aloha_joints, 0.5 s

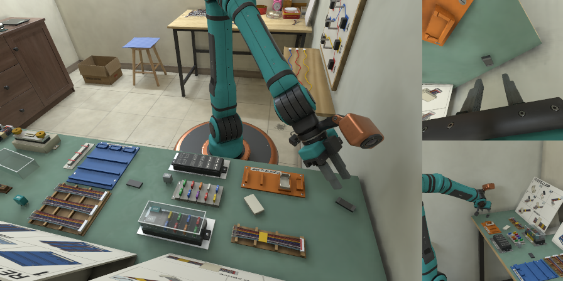R joints -17 -11 129 45 23 -57, 609 232 69, 58 46 -67, -63 78 0, 37. Camera 984 -106 560, -75 2 -66, 7 100 -4
[-0.297, -0.197, 2.246, 0.783, 0.399, -1.003, 0.34]

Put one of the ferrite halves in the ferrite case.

[-0.290, -0.145, 2.248, 1.026, 0.370, -1.271, 0.34]
